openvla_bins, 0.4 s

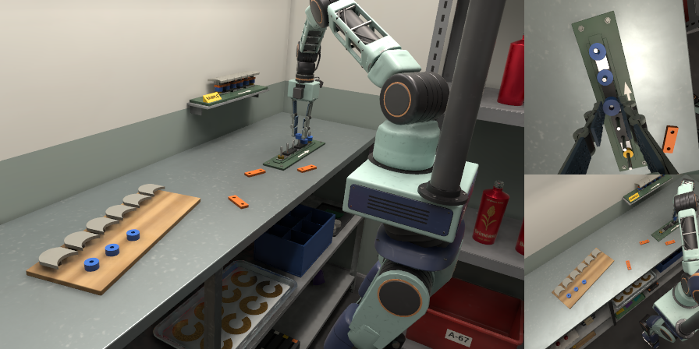R 135 -155 1578, -6 92 38, 86 24 -45, 27. Base. Camera 531, 6 -92 -38

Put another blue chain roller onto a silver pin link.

127 142 134 128 128 128 30 128 128 128
